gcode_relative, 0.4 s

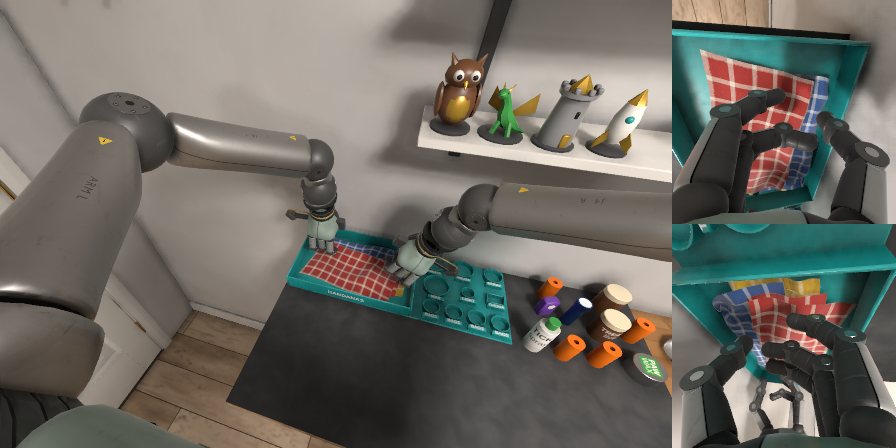R 604 24 70, 20 37 -91, -98 7 -19, 10, tips 0 -43 145, 23 11 145, 0 -14 132, -23 -14 133. L 640 214 57, 21 0 -98, 98 -1 21, 7, tips 0 45 145, 23 -8 147, 0 20 110, -23 -7 146. Base. Camera 135 26 650, 69 22 -69, 31 -95 0

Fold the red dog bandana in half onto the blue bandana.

T1 G91 G1 X0.0 Y0.0 Z0.0 A0.0 B0.0 C0.0 S8.2
T1 M100 (index) 0.0 8.4 1.1
T1 M100 (middle) 0.0 -1.2 -3.5
T1 M100 (ring) 0.0 -1.6 -2.6
T2 G91 G1 X0.0 Y0.0 Z0.0 A0.0 B0.0 C0.0 S0.0
T2 M100 (thumb) 0.0 -4.0 0.0
T2 M100 (index) 0.0 -3.4 -1.0
T2 M100 (ring) 0.0 10.1 -5.2
